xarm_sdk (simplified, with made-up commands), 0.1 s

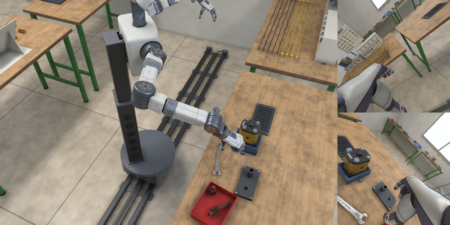R 286 -740 229, 0 0 -100, 92 -38 0, 47, tips 15 4 124, 15 89 125, 6 43 74, -10 40 66, -21 39 60. L 645 425 217, 0 0 -100, -76 65 0, 96, tips 15 10 123, 21 -103 125, 4 -104 126, -13 -104 122, -29 -103 103. Base. Camera -216 -1457 1372, 19 66 -73, 95 -30 -3
right.set_servo_cartesian([286.1, -740.4, 228.8, -179.7, -0.1, 67.5])
right.set_gripper_position(420)
right.move_thumb(14.8, 3.8, 124.0)
right.move_index(14.9, 89.3, 125.3)
right.move_middle(6.4, 43.1, 74.4)
right.move_ring(-9.6, 40.2, 66.0)
right.move_little(-21.3, 38.8, 59.6)
left.set_servo_cartesian([645.5, 424.8, 217.1, -179.8, 0.2, -130.7])
left.set_gripper_position(850)
left.move_thumb(14.9, 9.8, 123.4)
left.move_index(20.8, -103.3, 124.9)
left.move_middle(3.9, -104.4, 125.7)
left.move_ring(-12.6, -103.7, 122.1)
left.move_little(-28.5, -102.6, 103.3)
base.move(0.0, 0.0, 0.0)

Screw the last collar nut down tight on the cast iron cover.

finish()
